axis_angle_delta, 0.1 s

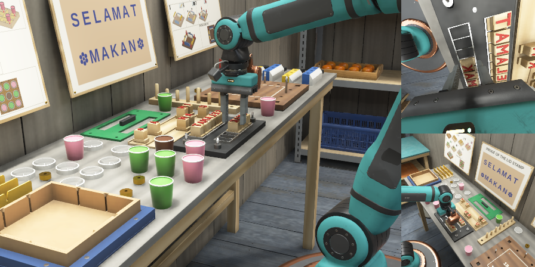R 390 -98 57, 0 0 -100, 100 -6 0, 39. Camera -34 1165 455, 36 -88 -31, -93 -38 -1

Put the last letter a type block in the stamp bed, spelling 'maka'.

position: 1.8 0.4 2.2
